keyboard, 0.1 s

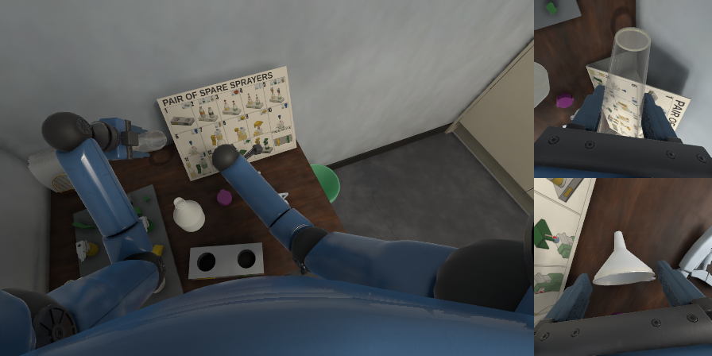R -70 790 416, 17 96 22, 78 0 -62, 94. L -345 579 418, 15 85 50, -4 -50 87, 52. Base. Camera 830, 0 88 47, 100 0 0

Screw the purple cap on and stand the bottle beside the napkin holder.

R> a3 r9 s2 q1 L> x10
